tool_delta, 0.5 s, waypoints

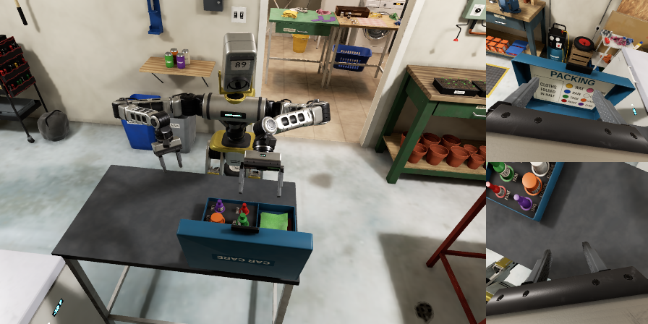R -270 848 946, 17 94 -28, -85 0 -52, 58. L 74 645 620, -8 53 -84, -100 0 10, 103. Base. Camera 1040, 2 65 76, 100 -4 0

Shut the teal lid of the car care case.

R483500493502501495500 L517522517500504500502
